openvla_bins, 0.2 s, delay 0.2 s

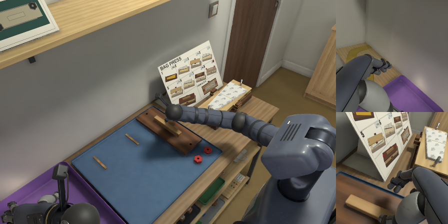R 15 24 1320, -35 45 82, 65 -52 55, 50, tips 15 14 125, 24 79 126, 6 79 125, -10 41 66, -22 39 59. L -330 221 658, -31 0 95, 93 -20 31, 96, tips 15 12 123, 21 -106 124, 4 -106 125, -13 -107 122, -28 -104 102. Camera 1029, -1 -73 -68

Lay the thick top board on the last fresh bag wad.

128 128 128 128 128 128 134 128 128 128 128 128 128 128 128 128 128 128 128 128 128 128 128 128 128 128 128 128 255 128 128 128 128 128 128 128 128 128 128 128 128 128 128 128
